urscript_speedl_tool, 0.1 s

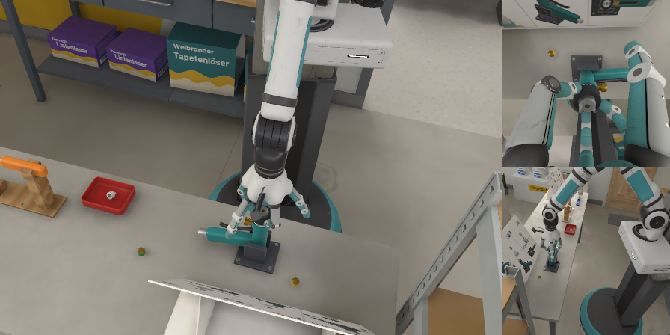R 74 808 607, 0 100 0, -35 0 94, 39, tips 0 -27 145, 90 -29 145, 17 23 146, -16 22 146, -92 -30 144. Base. Camera 1779, 4 73 68, 100 -6 0

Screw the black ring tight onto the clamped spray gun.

speedl(in_tool([-0.002, 0.008, 0.001, -0.01, 0.00, 1.09]), a=5)
rq_move(214)
set_thumb([0.000, -0.120, 0.050])
set_index([0.000, 0.000, 0.000])
set_middle([0.061, 0.091, 0.051])
set_ring([-0.080, 0.070, 0.050])
set_little([0.000, 0.000, 0.000])
set_base([0.000, 0.000, 0.00])
